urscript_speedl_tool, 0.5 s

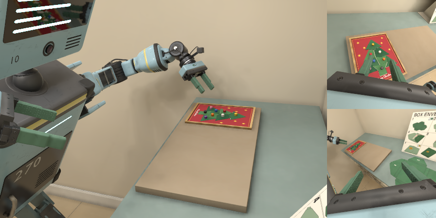R -215 225 484, 77 50 39, 43 3 -90, 110. L 155 392 1148, 50 64 -58, -76 0 -65, 47. Base. Camera 522, -2 38 92, 100 5 0

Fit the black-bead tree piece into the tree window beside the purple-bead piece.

speedl(in_tool([0.000, 0.000, 0.000, 0.00, 0.00, 0.00]), a=5) # right
rq_move(0) # right
speedl(in_tool([0.021, -0.011, -0.024, 0.11, 0.01, -0.11]), a=5) # left
rq_move(0) # left
set_base([0.000, 0.000, 0.000])
